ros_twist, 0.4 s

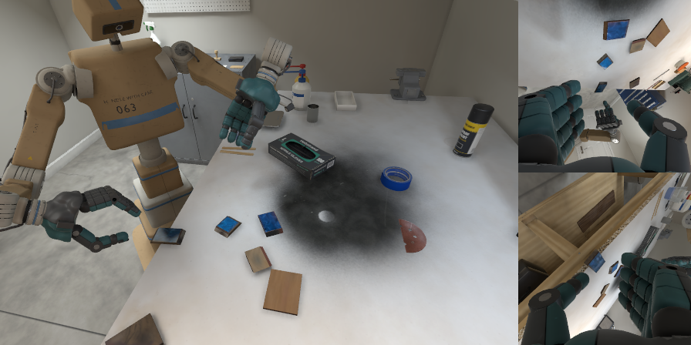R 602 -200 97, 10 81 -58, -31 58 75, 58, tips 0 -43 180, 43 40 183, 14 40 183, -14 40 183, -43 40 183. L 621 178 234, 20 -64 -75, 90 -19 40, 85, tips 0 57 181, 43 -54 184, 14 -54 184, -14 -54 184, -43 -54 184. Camera 1265 -154 660, -68 41 -61, 54 84 -5

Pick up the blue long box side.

right_twist: {linear: {x: 0.013, y: 0.008, z: -0.129}, angular: {x: 0.45, y: 0.63, z: -0.48}}
right_gripper: {position: 0.058}
right_thumb: {thumb_x: 0.000, thumb_y: 0.000, thumb_z: 0.000}
right_index: {index_x: 0.000, index_y: 0.000, index_z: 0.000}
right_middle: {middle_x: 0.000, middle_y: 0.000, middle_z: 0.000}
right_ring: {ring_x: 0.000, ring_y: 0.000, ring_z: 0.000}
right_little: {little_x: 0.000, little_y: 0.000, little_z: 0.000}
left_twist: {linear: {x: 0.001, y: -0.001, z: 0.000}, angular: {x: 0.00, y: 0.00, z: 0.00}}
left_gripper: {position: 0.086}
left_thumb: {thumb_x: 0.000, thumb_y: 0.000, thumb_z: 0.000}
left_index: {index_x: 0.000, index_y: 0.000, index_z: 0.000}
left_middle: {middle_x: 0.000, middle_y: 0.000, middle_z: 0.000}
left_ring: {ring_x: 0.000, ring_y: 0.000, ring_z: 0.000}
left_little: {little_x: 0.000, little_y: 0.000, little_z: 0.000}
